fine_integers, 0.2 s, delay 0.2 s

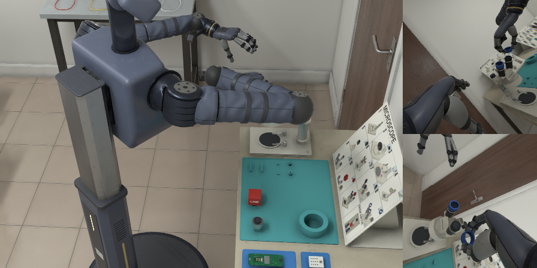R 467 -143 1053, 32 -36 -88, 95 12 30, 25, tips 15 26 124, 23 65 125, 6 67 125, -10 42 56, -22 42 51. L 629 108 1031, 22 -61 -76, -19 74 -65, 96, tips 15 12 123, 21 -106 124, 4 -106 125, -13 -107 122, -28 -104 102. Base. Camera -678 -1184 2255, 48 57 -66, 75 -66 -3
46704,-14255,105278,18048,19251,-594,2467,1495,2613,12413,2267,6494,12517,627,6666,12507,-1046,4236,5596,-2205,4205,5092,62913,10821,103051,-3930,27944,-10134,9600,1509,1200,12309,2107,-10566,12423,400,-10620,12530,-1252,-10689,12154,-2812,-10440,10220,0,0,0

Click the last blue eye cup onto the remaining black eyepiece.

47919,-10000,105070,17219,18406,-779,954,1999,6663,10558,2031,4371,11716,534,4618,11562,-1065,4255,5563,-2150,4168,5090,62908,10843,103062,-3929,27944,-10138,9600,1509,1199,12309,2107,-10565,12424,400,-10619,12530,-1252,-10689,12154,-2812,-10440,10220,0,-3,-4
